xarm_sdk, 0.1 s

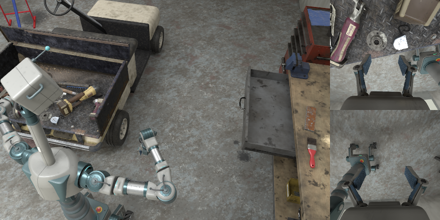R 340 -374 247, 0 0 -100, 0 -100 0, 96. L 521 556 142, -1 0 -100, -18 -98 0, 70. Base. Camera -412 -746 1644, 61 22 -76, 34 -94 0
right.set_servo_cartesian([339.9, -373.6, 247.1, -180.0, 0.1, 0.0])
right.set_gripper_position(850)
left.set_servo_cartesian([520.9, 556.5, 142.4, 179.8, 0.7, -10.2])
left.set_gripper_position(622)
base.move(0.0, 0.0, 0.0)

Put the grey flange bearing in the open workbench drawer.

right.set_servo_cartesian([340.0, -373.6, 247.1, -180.0, 0.1, 0.0])
left.set_servo_cartesian([529.1, 590.4, 103.6, 180.4, 0.5, -3.2])
base.move(0.0, 0.2, 0.0)
